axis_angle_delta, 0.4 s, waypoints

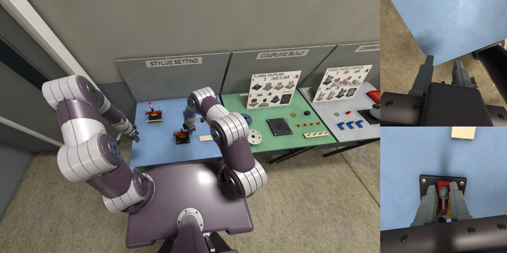R 454 -51 953, 0 -1 -100, -96 -27 0, 22. L 372 297 1081, 1 0 -100, -56 -83 0, 34. Base. Camera 10 -6 1794, 50 -5 -86, -11 -99 0

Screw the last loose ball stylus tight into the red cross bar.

right position: 0.0 0.0 -0.1; rotation: 0.01 0.01 1.00 50.7
left position: 0.0 0.0 0.0
base: 0.0 0.0 0.0
